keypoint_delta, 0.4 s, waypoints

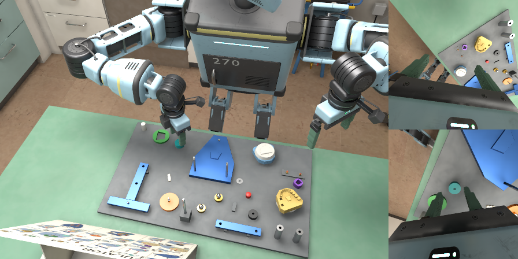R -97 889 710, 0 100 0, 51 0 -86, 50. L 319 723 571, 0 100 0, -86 0 -51, 110. Base. Camera 1843, -4 77 64, 100 5 0

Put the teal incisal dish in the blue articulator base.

R502529496500501500501501501 L500500500 B500500500
